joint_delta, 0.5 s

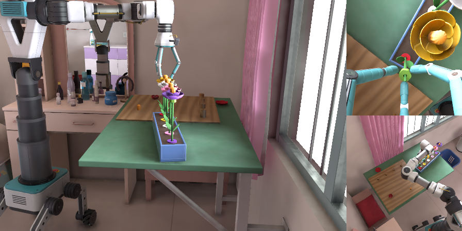R joints 93 48 88 109 89 90 -91, -27 -747 996, 0 0 -100, -40 91 0, 26, tips 0 -19 200, 17 9 199, -17 10 199. Torso joints 389. Base. Camera -1362 -1177 1253, 92 27 -28, 28 -96 2

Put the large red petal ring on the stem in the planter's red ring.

R530475427485489558453501t500501500i500500500m499500500 B500500500
